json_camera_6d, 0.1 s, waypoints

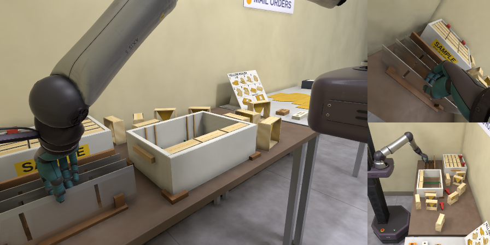R -263 149 437, 5 95 31, -72 -18 67, 7, tips 15 35 124, 21 57 125, 4 57 125, -12 57 122, -27 59 109. Base. Camera 1145, -5 -95 -31
{"arm": {"position": [-0.263, 0.149, 0.437], "rotation": [-0.695, 0.250, -0.674, -0.718, -0.182, 0.672], "gripper": 0.007, "thumb": [0.015, 0.035, 0.124], "index": [0.021, 0.057, 0.125], "middle": [0.004, 0.057, 0.125], "ring": [-0.012, 0.057, 0.122], "little": [-0.027, 0.059, 0.109]}, "base": [0.000, 0.000, 0.000]}

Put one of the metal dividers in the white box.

{"arm": {"position": [-0.263, 0.150, 0.438], "rotation": [-0.695, 0.249, -0.675, -0.718, -0.184, 0.671], "gripper": 0.001, "thumb": [0.015, 0.038, 0.124], "index": [0.021, 0.053, 0.125], "middle": [0.004, 0.053, 0.125], "ring": [-0.012, 0.054, 0.122], "little": [-0.027, 0.055, 0.109]}, "base": [0.000, 0.000, 0.000]}
